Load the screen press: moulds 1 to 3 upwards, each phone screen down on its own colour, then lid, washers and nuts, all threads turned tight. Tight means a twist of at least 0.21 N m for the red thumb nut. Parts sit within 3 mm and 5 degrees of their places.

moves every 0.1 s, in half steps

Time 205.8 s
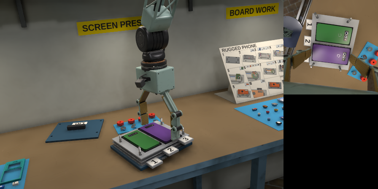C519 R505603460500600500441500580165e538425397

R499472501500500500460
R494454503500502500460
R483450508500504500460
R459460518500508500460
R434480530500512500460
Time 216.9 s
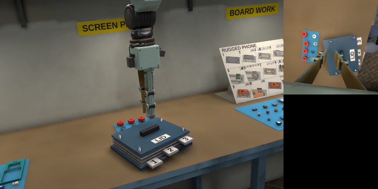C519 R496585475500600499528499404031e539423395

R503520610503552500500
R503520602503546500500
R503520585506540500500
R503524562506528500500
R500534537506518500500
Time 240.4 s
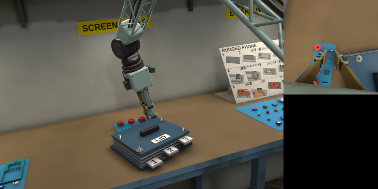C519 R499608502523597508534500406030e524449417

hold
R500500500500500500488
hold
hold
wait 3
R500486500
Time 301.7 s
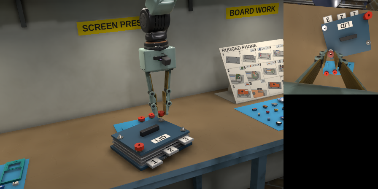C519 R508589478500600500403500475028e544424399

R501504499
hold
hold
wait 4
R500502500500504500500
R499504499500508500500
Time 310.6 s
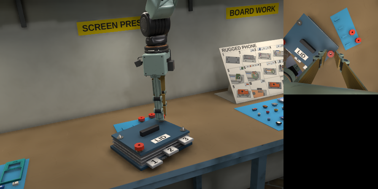C519 R508592478500600500521500598037e544426401

R500500500500418500500
R500500500500416500500
R500500500500416500500
R500500500500416500500
R500500500500416500500
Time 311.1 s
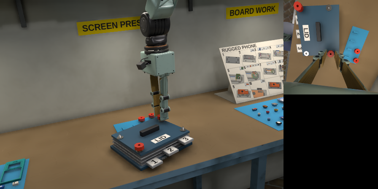C519 R508592478500600500449500586037e543426401

R500500500500416500500
R500500500500416500500
R500500500500416500500
R500500500500416500489
R500500500500438500500
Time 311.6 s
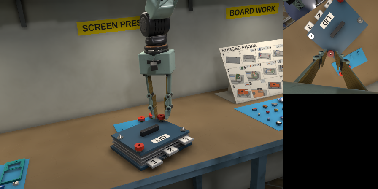C519 R508592478500600500404500527037e543426401

R500500500500470500500
hold
hold
R500500500500522500500
R500500500500554500500
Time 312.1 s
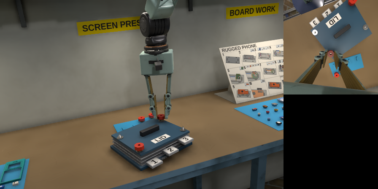C519 R508592478500600500402500519029e543426401

R500500500500578500500
R500500500500584500500
R500500500500584500500
R500500500500584500500
R500500500500586500500
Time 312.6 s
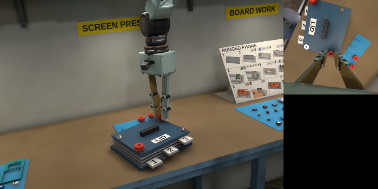C519 R508592478500600500439500579029e543426401

R500500500500584500500
R500500500500584500500
R499500501500584500500
R499500501500584500500
R499500501500584500500
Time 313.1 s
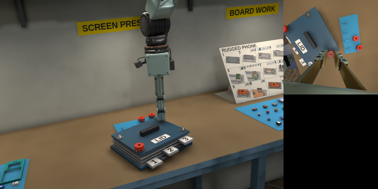C519 R508592478500600500510500599029e543426401

R499500501500584500500
R499500501500584500500
R499500501500584500500
R499500501500584500500
R499500501500584500500
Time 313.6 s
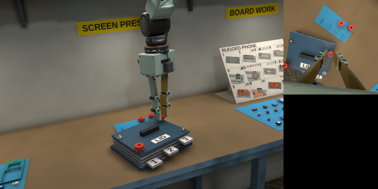C519 R508592478500600500576500565029e543426401

R499500501500584500500
R499500501500584500500
R500500503501584499500
R500500503501584499500
R500500503500582500500
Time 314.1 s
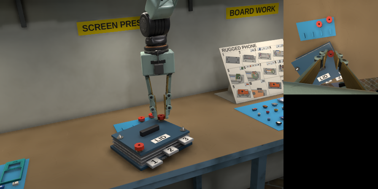C519 R508593478500600500600500496029e543426401

R500500503500584500500
R500500503500584500500
R500500503501584499500
R501500501500584500500
R501500501500584500500
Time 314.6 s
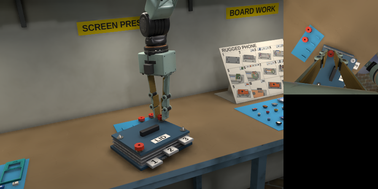C519 R508593478500600500570500429029e543426401

R501500501500584500500
R501500501501584499500
R501500501501584499500
R501500501500584500500
R501500501500584500500
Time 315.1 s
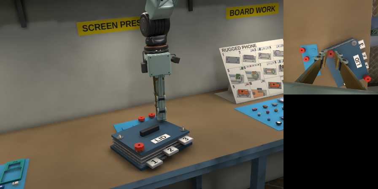C519 R508593478500600500502500400029e543426401

R501500501500584500500
R501500501501584499500
R501500501501584499500
R500500500500584500500
R500500500500574500500
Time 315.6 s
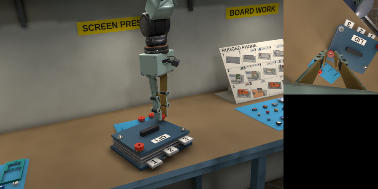C519 R508593478500600500433500426029e543426401

R500500500500544500500
hold
hold
R500500500500498500508
hold
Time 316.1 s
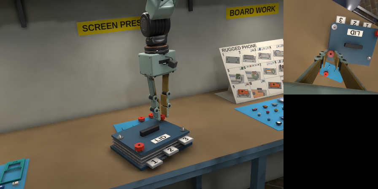C519 R508593478500600500420500440029e544426401

hold
hold
hold
R500500500500476500500
R500500500500444500500
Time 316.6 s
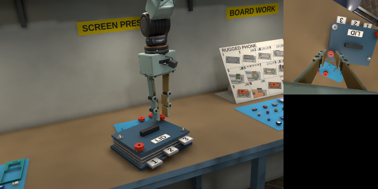C519 R508593478500600500423500436037e543426401

R500500500500422500500
R500500500500416500500
R500500500500416500500
R500500500500416500500
R500500500500416500500
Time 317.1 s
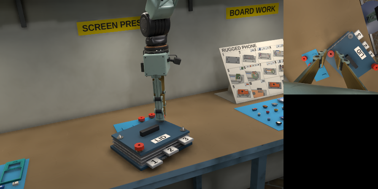C519 R508593478500600500486500401037e543426401

R500500500500416500500
R500500500500416500500
R500500500500416500500
R500500500500416500500
R500500500500416500500
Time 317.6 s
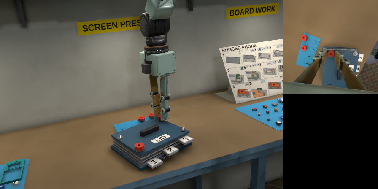C519 R508593478500600500558500418037e543426401

R500500500500416500500
R500500500500416500500
R500500500500418500500
R500500500500418500500
R500500500500416500500
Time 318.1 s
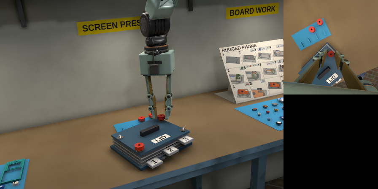C519 R508593478500600500598500480037e543426401

R500500500500416500500
R500500500500416500500
R500500500500416500500
R500500500500416500500
R500500500500418500500
